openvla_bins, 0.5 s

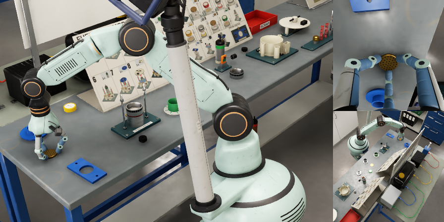R -384 133 1563, 5 86 51, -97 16 -18, 40, tips 0 -28 146, 24 14 145, -24 15 145. Base. Camera 910, -5 -86 -51

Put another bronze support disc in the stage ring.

128 124 125 128 128 128 30 128 132 126 123 125 124 133 125 124 128 128 128
